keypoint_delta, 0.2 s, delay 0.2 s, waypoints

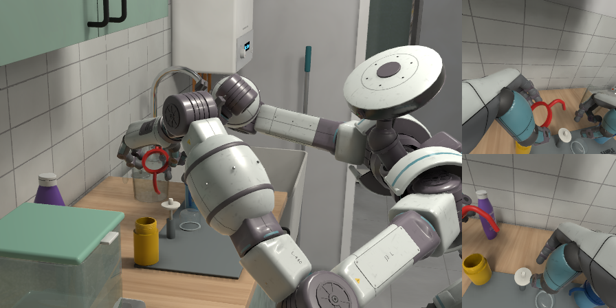R -125 545 1595, -14 93 -35, -92 0 39, 13, tips 22 34 153, 23 81 155, 9 54 93. L -162 455 1434, 10 76 64, 98 3 -19, 55, tips 22 -19 153, 30 -95 155, 6 -94 155. Base. Camera 712, 1 29 96, 100 -2 0

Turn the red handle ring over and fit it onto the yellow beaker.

R500500500497499502505499498t500500500i500500500m500500500 L491511527479537436509538438t501486498i500509499m500506499 B500500500
